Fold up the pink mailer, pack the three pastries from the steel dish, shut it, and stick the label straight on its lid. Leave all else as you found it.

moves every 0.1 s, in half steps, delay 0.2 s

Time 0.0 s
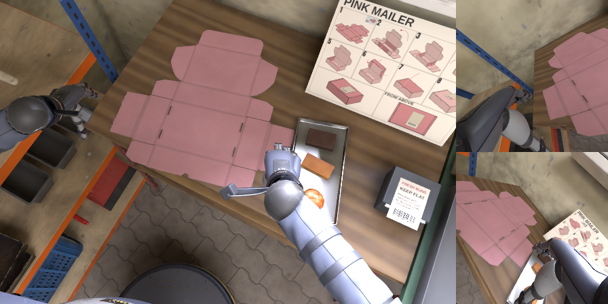C568 R514705313500600500507500600096t515488623i521606624m504606625r487607622l472604602e554643220 L399703357500600500493500400096t515512623i521394624m504394625r487393622l472396602e326685307

hold
B502500495
B505500483
B510500467
R504502500 L505500502 B515499452
B519499440
B521499434
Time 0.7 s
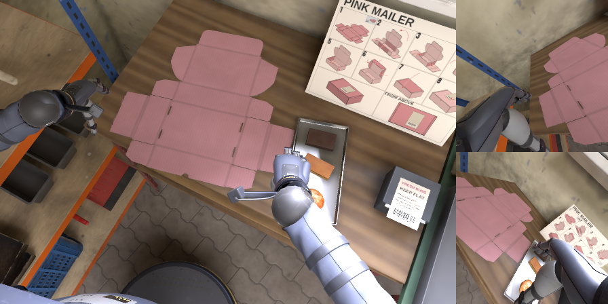C568 R519704310500600500512500599096t515488623i521606624m504606625r487607622l472604602e554643216 L405703360500600500488500401096t515512623i521394624m504394625r487393622l472396602e331685314

B522499432
R499498498 L500500500 B522499433
B519499440
B516499451
B511499465
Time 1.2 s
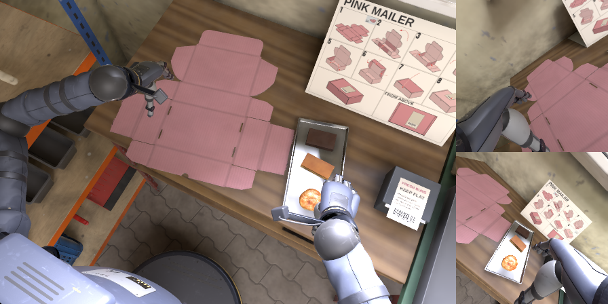C568 R544704294500600500538500593096t515488623i521606624m504606625r487607622l472604602e553644195 L448703372500600500462500407096t515512623i521394624m504394625r487393622l472396602e360685344

L495498498 B506500481
R496498500
R495498503 L493498499
hold
hold
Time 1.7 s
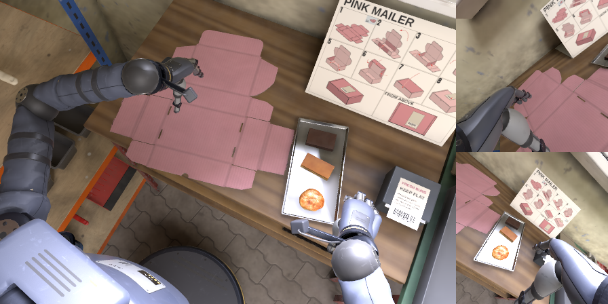C568 R551705286500600500546500589096t515488623i521606624m504606625r487607622l472604602e550644185 L462703373500600500454500411096t515512623i521394624m504394625r487393622l472396602e376685356

hold
hold
L500500500
hold
hold
hold
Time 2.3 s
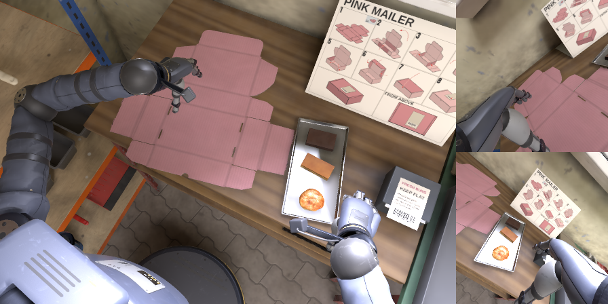C568 R550704287500600500546500589096t515488623i521606624m504606625r487607622l472604602e551643186 L462703373500600500454500411096t515512623i521394624m504394625r487393622l472396602e375685355

R500494500e500494500 L500492500e500494500
R500482500e500482500 L500482500e500482500
R500468500e500468500 L500468500e500468500
R499458498e500460500 L499458498e500460500
R499450498e499454498 L499450498e500454500
R500446500e497452499 L500446500e503450501
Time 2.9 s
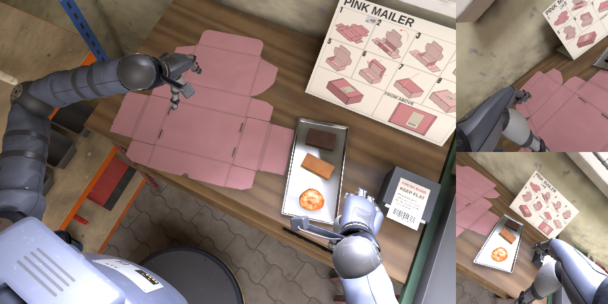C568 R550699287500600500546500589096t515488623i521606624m504606625r487607622l472604602e550640186 L462698373500600500454500411096t515512623i521394624m504394625r487393622l472396602e375681355

R500450500e497456499 L500450500e501454502
R500460500e500460500 L498460501e500462500
R500462500e501460502 L498462501e500462500
R500460500e501460502 L500460500e500458500
R500458500e500460500 L500460500e500458500
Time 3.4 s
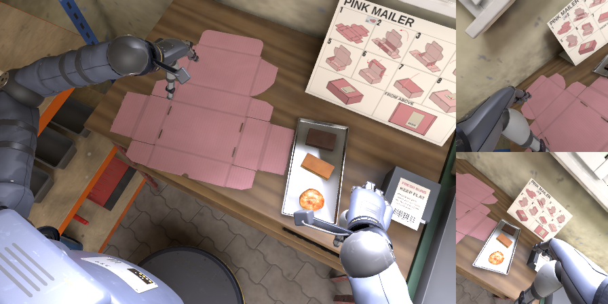C568 R550686287500600500546500589096t515488623i521606624m504606625r487607622l472604602e550628185 L462685373500600500454500411096t515512623i521394624m504394625r487393622l472396602e376669355

R500458500e500460500 L500460500e500460500
R500460500e500460500 L500460500e500460500
R500458500e500460500 L500458500e500458500
R498458501e500458500 L500458500e500458500
R500460500e500458500 L499460498e500460500
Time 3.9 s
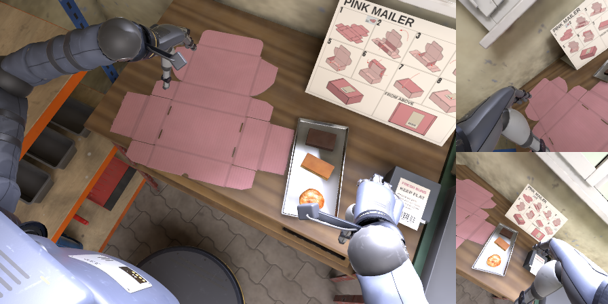C568 R550675287500600500546500589096t515488623i521606624m504606625r487607622l472604602e550616185 L462673373500600500454500411096t515512623i521394624m504394625r487393622l472396602e376657355

R500460500e500458500 L499460498e500460500
R500464500e503462501 L500464500e497462499
R500474500e504466503 L500474500e497468499
R500488500e503480501 L500488500e497482499
hold
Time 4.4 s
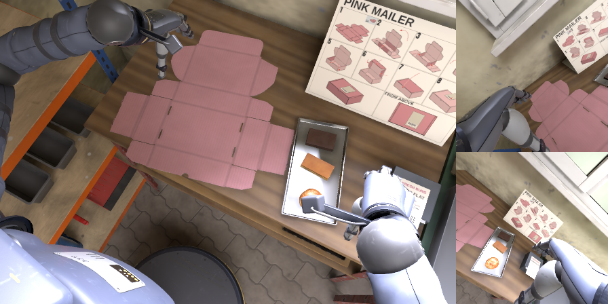C568 R551665287500600500546500589096t515488623i521606624m504606625r487607622l472604602e550605185 L462663373500600500454500411096t515512623i521394624m504394625r487393622l472396602e375646355

hold
hold
hold
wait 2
R502502499
R509506500e509522495
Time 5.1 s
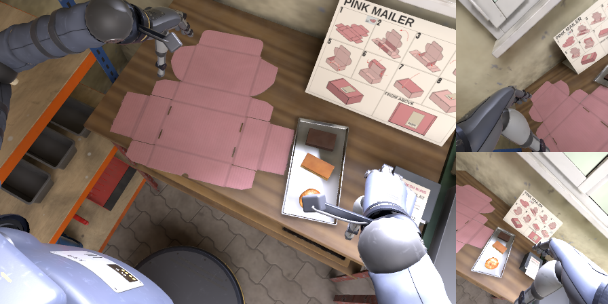C568 R551664287500600500546500589096t515488623i521606624m504606625r487607622l472604602e551603186 L462662373500600500454500411096t515512623i521394624m504394625r487393622l472396602e375644355

R513508499502502499500e517542493
R516512500e520552496
R519516501503500501500e520560496
R521522505e523574501
R520526507501502502500e525586504
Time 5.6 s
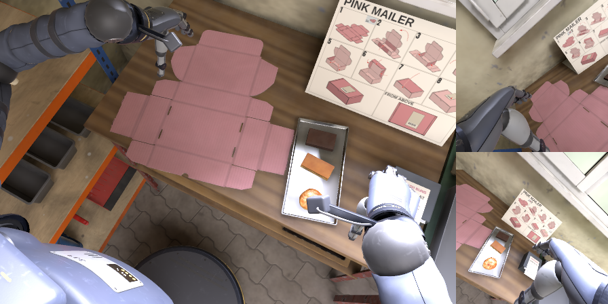C568 R553666287500600501547499588096t515488623i521606624m504606625r487607622l472604602e554610185 L462662373500600500454500411096t515512623i521394624m504394625r487393622l472396602e375644355

R518532513e526596513
R512536518500500500500e523600526
R506540524500498500500e520600532
R498540530498498501500e515602544
R491538537498496501500e510604552
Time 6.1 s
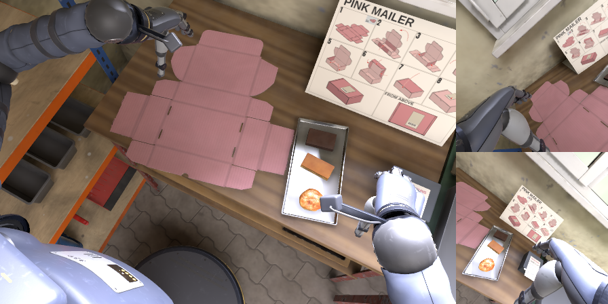C568 R558674290499600502547499588096t515488623i521606624m504606625r487607622l472604602e560634187 L462662373500600500454500411096t515512623i521394624m504394625r487393622l472396602e375644355

R482538542498494501500e502600563
R477534545497494499500e497592570
R470528549497492499500e493582575
R465522549496492500500e489572576
R463518545497492499500e484560575
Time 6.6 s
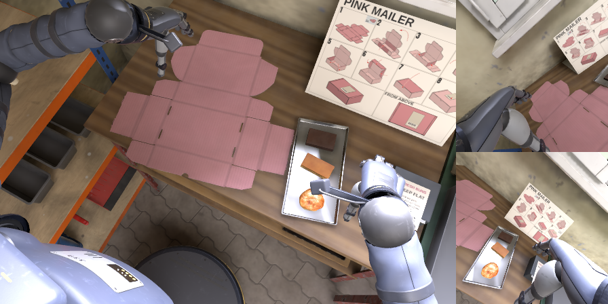C568 R556683299497600501544500590096t515488623i521606624m504606625r487607622l472604602e562661202 L462662373500600500454500411096t515512623i521394624m504394625r487393622l472396602e375644355

R461514542497492499500e482550567
R465508535496492497500e484538561
R469504531498494496500e485528552
R475502525499496498500e486522542
R482502517500496500500e490514528
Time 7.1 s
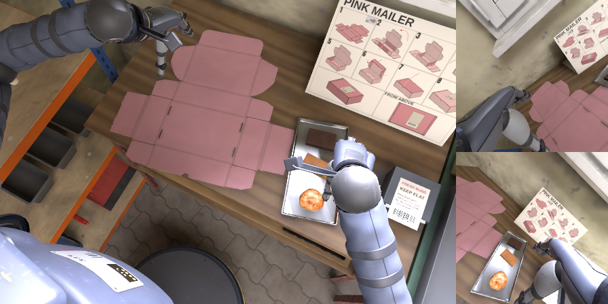C568 R545689312498600497537504593096t515488623i521606624m504606625r487607622l472604602e558676222 L462662373500600500454500411096t515512623i521394624m504394625r487393622l472396602e375644355

R490500508500498500500e494508515
hold
R500498500500500500500
hold
hold
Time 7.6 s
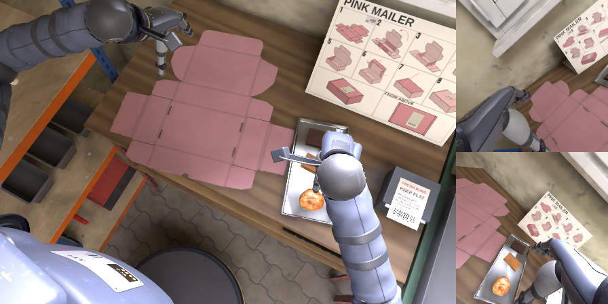C568 R541689316499600496534504594096t515488623i521606624m504606625r487607622l472604602e556680228 L462662373500600500454500411096t515512623i521394624m504394625r487393622l472396602e375644355

hold
L498502501
R499500498 L499508503499502498500e499516498
L499518507499504498500e498534496
L497526511499504498500e499548494
L493536515498504496500e494560489
L486544519498504496500e491570484
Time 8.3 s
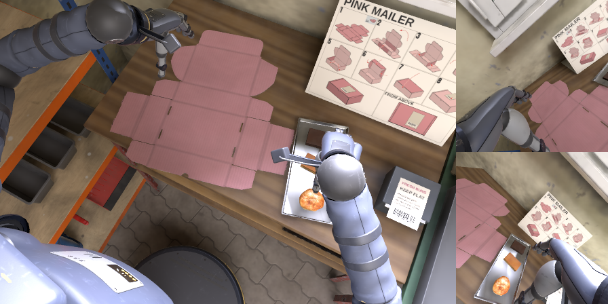C568 R541689315499600496534504594096t515488623i521606624m504606625r487607622l472604602e556680228 L462665374501600499452500412096t515512623i521394624m504394625r487393622l472396602e375648355

R500500500 L478552521497504499500e493576479
L471558525e489580472
L463564527498498501500e483580466
L454566525498496501500e482576462
L449566523497496504500e481572460
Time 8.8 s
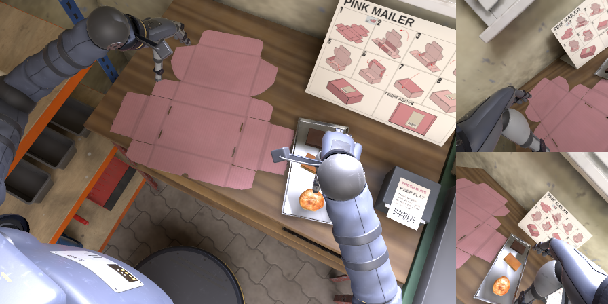C568 R541689316499600496534504594096t515488623i521606624m504606625r487607622l472604602e556680228 L456678380502600497450499413096t515512623i521394624m504394625r487393622l472396602e373667350

L448564522498494505500e481562460
L450558516498494505500e482550462
L454548512498494505500e484540467
L465534508500496504500e489528476
L480520504500498504500e495514487
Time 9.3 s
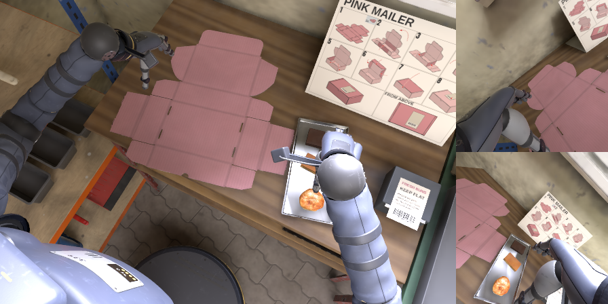C568 R541689316499600496534504594096t515488623i521606624m504606625r487607622l472604602e556680228 L442695385499600494454495411096t515512623i521394624m504394625r487393622l472396602e368685339

L492508502
hold
hold
hold
hold
Li498500500m500512501r500507501l500501501
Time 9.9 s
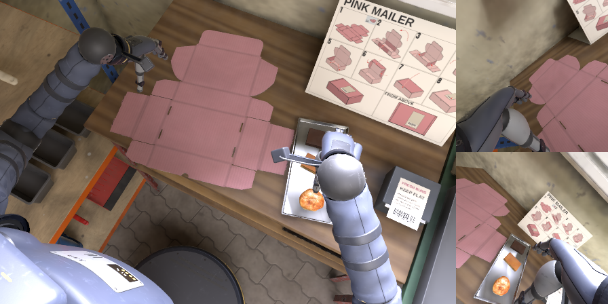C568 R541689316499600496534504594096t515488623i521606624m504606625r487607622l472604602e556680228 L438699386497600494456494411096t515512623i521394624m504394625r487393622l472396602e366688336

Li496500500m500543488r500533498l502518507
Li495500500m501558464r501561474l505549500
Lm502544455r502555453l507562474
Li498500500m502520466r500530452l504543454
Lm501505485r500507472l502516461
Lm500502493r501501488l500501483
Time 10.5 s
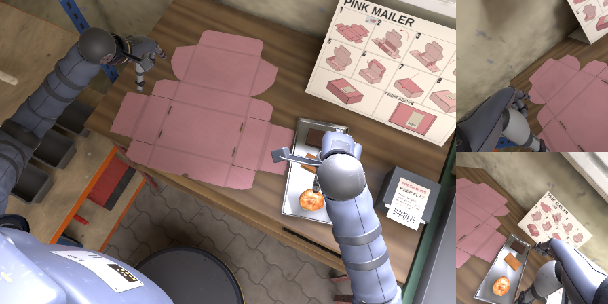C568 R541689316499600496534504594096t515488623i521606624m504606625r487607622l472604602e556680228 L438699386497600494456494411073t515512623i516395624m505452593r489453597l477446601e366688336

Lm500500495r501500495
Rm500499500 Lr501500498l501500498
Ri498500500m500488501r500494501l500499500 Lr500500499
Ri496500500m500457488r500467498l502482507 Lr500500499l501500498
Ri495500500m501442464r502438474l505451500 Ll500500498
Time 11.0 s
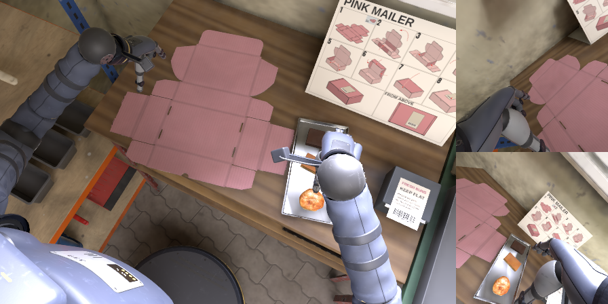C568 R541689316499600496534504594096t515488623i521606624m504606625r487607622l472604602e556680228 L438699386497600494456494411072t515512623i515394624m506457575r490460567l478462563e366688336

Rm502456455r502445453l507438474
Ri498500500m502480466r503470452l505457455
Rm501496485l503484459 Ll500499499
Rm501498493r500499491l500499480
Rm500500495
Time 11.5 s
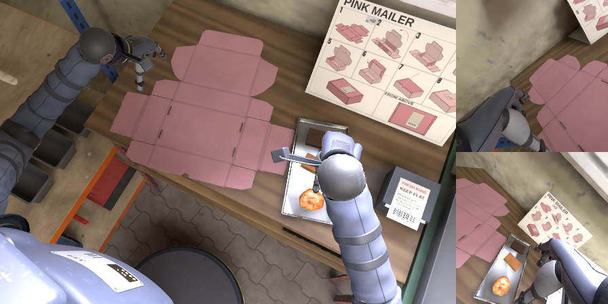C568 R541689316499600496534504594072t515488623i516604624m505546586r490542586l478544591e556680228 L438699386497600494456494411072t515512623i515394624m506456574r490460566l479462560e366688336

R496512514500498500500t500507501i500493501r500501496l500501498 L495508503t500493502i500507502
R488536541498494501500t500512501i500489501 L482528510t500488501i500511501
R479554562496492502500t500512501i500488501 L473544517498500501500t500489501i500511501
R475560571497490499500t500511498i499487492 L470550521t500490499i500512495
R478562572497490499500t500511491i500486486l501500500 L471550518497500499500t500491495i500512488
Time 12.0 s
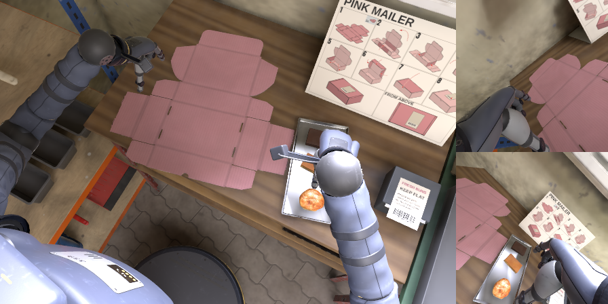C568 R540693319499600495532505595061t515494624i516598625m506544574r490540567l478539560e554682231 L437702387497600494456494411062t515506625i515401626m506456574r490460566l478461560e364689335

R478562569498492501500t501514483i501488483 L470548516498498501500t500489488i501513483
R477560567498492501500i501492490 L472546515498500501500t501489483i501510487
R478560569498490501500t500504492i501497496 L473546517498500501500t501490487i500503494
R479562571498490501500t499504496i500498499 L471548518t500495493i500502499
R477562570498492501500t499501500i500498499 L471548518498500501500t499500500i500501500
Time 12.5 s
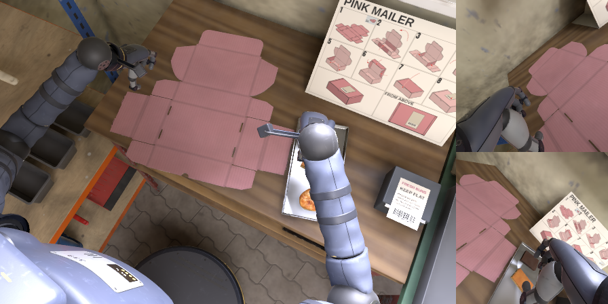C568 R534709338498600492524509597031t517515610i516577608m506544574r490541566l479539560e546688246 L429715392496600492456491411033t516488614i516422609m506456574r490460566l478461560e358691330

R478560569500492500500t500504500i501494499m500500498r500500498l500500498 L471548518498500501500t500498499i501505499m500500499r500500499l500500499
R478560569500490500500t500501499i500499500m500499500r500499500l500499500 L471548518t500498499i500501499m500501500r500499500l501500500
R478560569500490500500i500501501m500500501 L472546515498498501500m500500501r500500501
R479558566498492501500t500500499m500500501r500500501l500500501 L472544515i499498501m500500501r500500501
R483546553500494500500 L478536514
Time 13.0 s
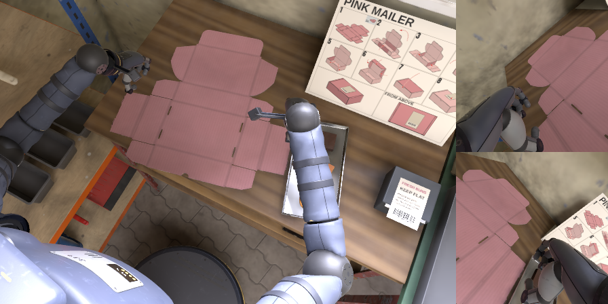C568 R529725355498599489516511598025t516518608i517573607m506544573r490541565l479539559e536690260 L422727397495599490456489411026t516483607i517426607m506456574r490460566l478461559e354693327

R490524528 L489520508
R499508510 L496506502
L501498497500500500500
R502500499500500500500 L501498497
hold
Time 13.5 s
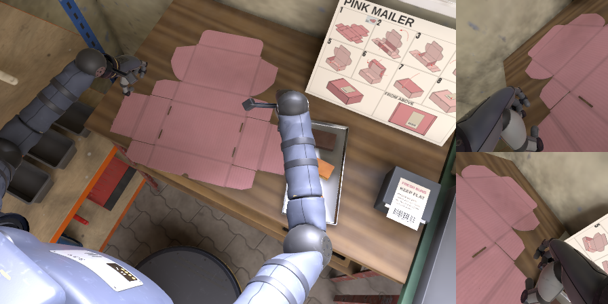C568 R525736368499599488510512599026t516519606i516575608m506544574r490540566l478539560e529688270 L416736400495599489457488411026t516481606i516424608m506457575r490460566l479461560e353693325

hold
Le507508496
Le525524487
Le539538479
Le548542476
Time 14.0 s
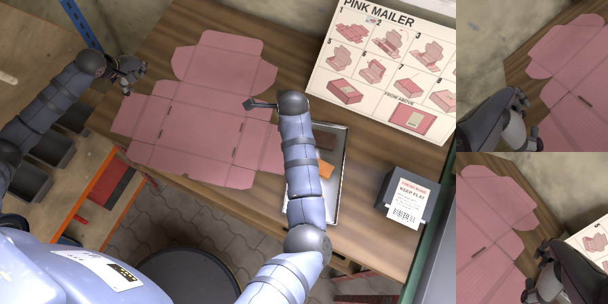C568 R525736368499599488510512599026t516519606i516575608m506544574r490540566l478539560e529688271 L416736400495599489457488411026t516481606i516424608m506457575r490460566l479461560e354694325

Le553540476
L500500500e556534476
Le553528480
hold
hold
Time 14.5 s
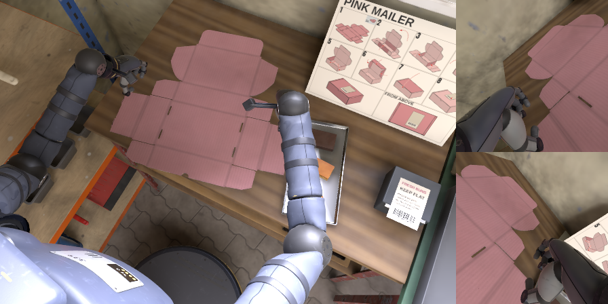C568 R525736368499599488510512599026t516519606i516575608m506544574r490540566l478539560e529688271 L417736400496599489457488411026t516481606i516424608m506457575r490460566l479461560e366704319

hold
R495538496 L501538497
R494574494 L502574492
R493572492 L505572488
R492544498 L507546492
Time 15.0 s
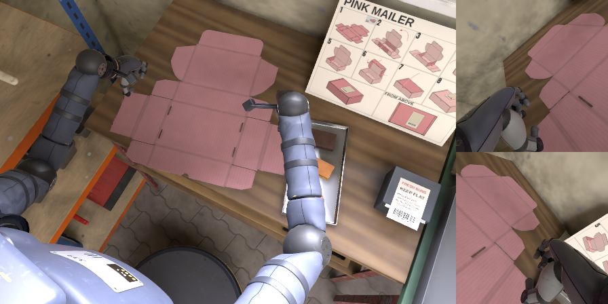C568 R525739368499599488510512599026t516519606i516575608m506544574r490540566l478539560e528689270 L417739400495599489457488411026t516481606i516424608m506457575r490460566l479461560e370707316

R488522495 L508522489
R487506493 L507506487
R485504490 L508502486
R486504487 L512502489498502501500
R493504470498510501500i499501500 L523502504498512501500
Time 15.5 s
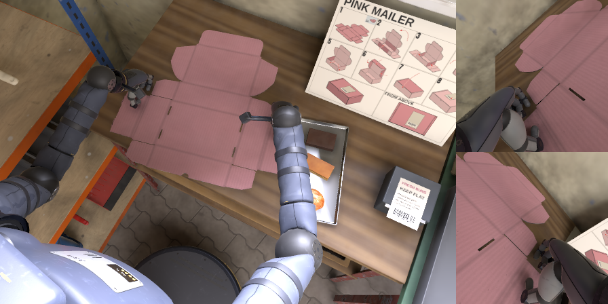C568 R522750367499599488510512599025t516519606i516574607m506544574r490540566l478539560e525693269 L418750397495599490457489411025t516481606i516425608m506457575r490460566l479461560e370709312

R499504448498522501500 L533502518500522500500
R504504436498526501500 L539500526500526500500i500499500
R505504438497524499500 L537500525500524500500
R504502461497516499500i500500501 L523500517500516500500
Re508502489
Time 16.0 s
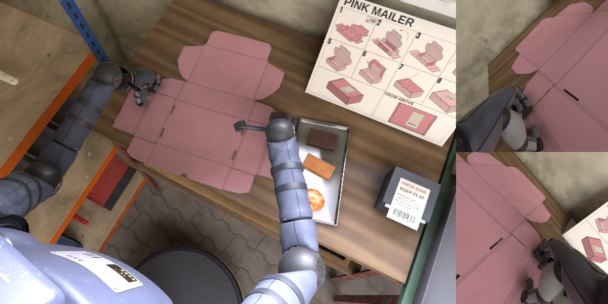C568 R520750357497599489523512597026t516519606i516576607m506544574r490540566l478539560e527698259 L425750399494599490445488417025t516481606i516426607m506457575r490460566l479461560e374707317

hold
L500500500i500499501
R501504497 Li500499501 B499500500
B490500500
B475500500
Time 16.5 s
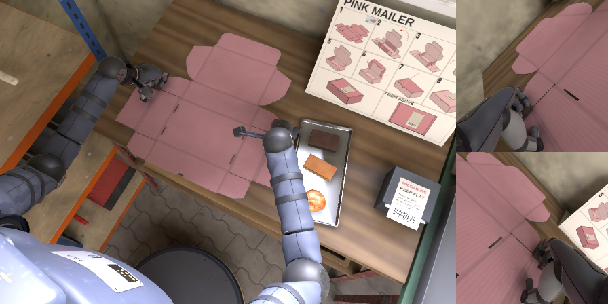C568 R521750353496599488529512595026t516519606i516576607m506544574r490540566l478539560e528700255 L428750401493599490440488421025t516481606i516425607m506457575r490460566l479461560e376706319

Li500499501 B461500501
Ri500499502 B455500502
B457500502
Ri500499501 B467500502
Li500501499 B483500501
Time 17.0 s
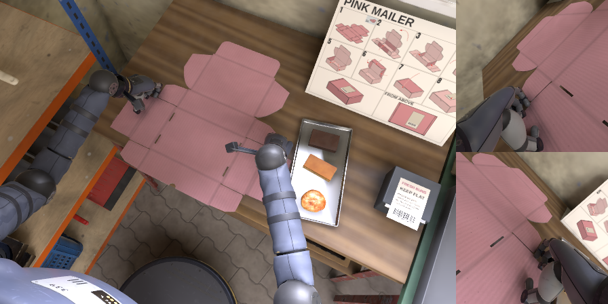C568 R516750342496599489530512595026t516519606i516576607m506544574r490540566l478539560e522700242 L423750391493599490439488421026t516481606i516424607m506457575r490460566l479461560e369706307

Ri500499500
hold
R501504502500500500500
Ri499503501 Li500500501
Ri499504501
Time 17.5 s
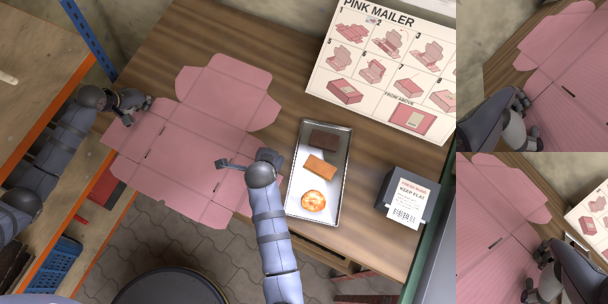C568 R510750332496599488529512595024t516519606i517572607m506544574r490540566l478539560e517700235 L416750380493599490440488421025t516481606i516425607m506457575r490460566l479461560e364706298

hold
hold
R504482507500500500500i499503501 L504484507
R509468516502496499500 L510468515502504499500i500499500
R509472534507474501500i500501500 L522472527505526493500
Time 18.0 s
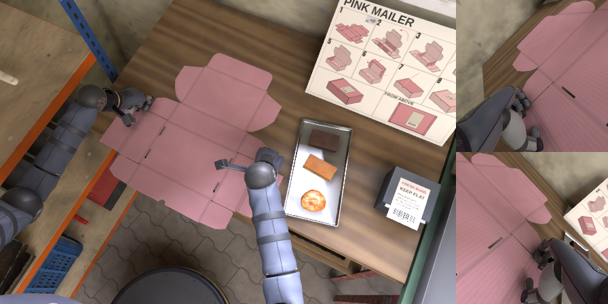C568 R510750331496599489529512595025t516519606i516574607m506544574r490540566l478539560e517700234 L417750380493599490440488421025t516481606i516425608m506457575r490460566l479461560e365706299

R509490545514452501500i500499499 L532490533507550487500
R509498550517442502500 L535498535510560485500
R509498550519440501500 L534500536510560485500
R508496548522438502500 L531498536509560484500
R508498544520444503500 L530498529509558484500
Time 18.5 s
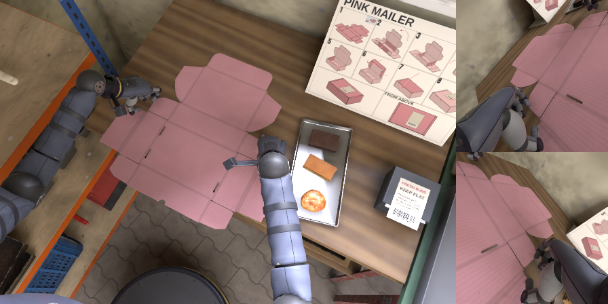C568 R512746341498600496500504600026t516519606i516576607m506544574r490540566l478539560e520695239 L423745387498600497418497443025t516481606i516425608m506457575r490460566l479461560e368700307

R504508528513466502500 L520510516508536489500
R500520509504488500500 L507522505
R497526499 L499528498502502499500
R497524499 L501524497
R498518501 L502516499
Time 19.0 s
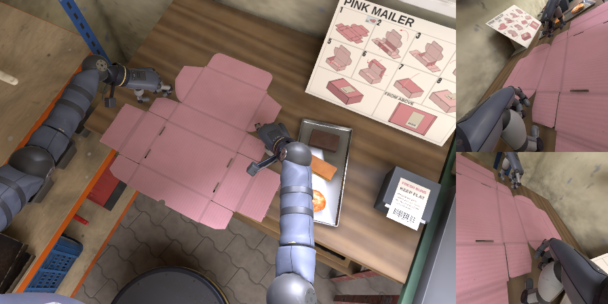C568 R513748350497600507462492592026t516519606i516576607m506544574r490540566l478539560e519690247 L430747394509600501403509478025t516481606i516425608m506457575r490460566l479461560e377689317

hold
R500508500 L500508500
hold
Rt501500500
Lt500501501
L502506499
R493506504 L507506496
R486506508t501500501 L511506494
